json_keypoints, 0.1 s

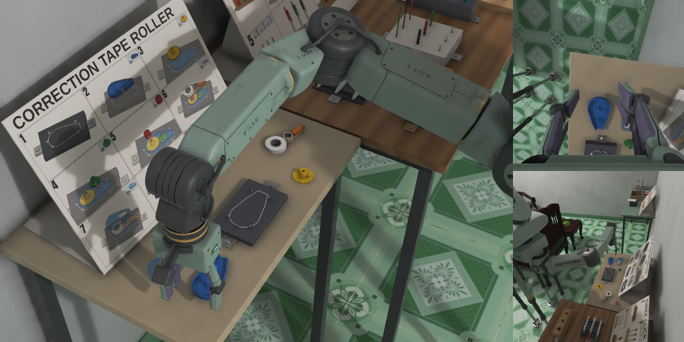R 548 446 833, 0 0 -100, 96 27 0, 64. Camera 61 898 1755, 44 -55 -71, -78 -62 -1
{"arm": {"points": [548.8, 445.3, 952.7, 508.2, 434.6, 832.8, 588.8, 457.1, 832.6]}}

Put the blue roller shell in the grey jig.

{"arm": {"points": [553.7, 429.8, 951.0, 513.0, 419.1, 831.1, 593.6, 441.5, 830.9]}}
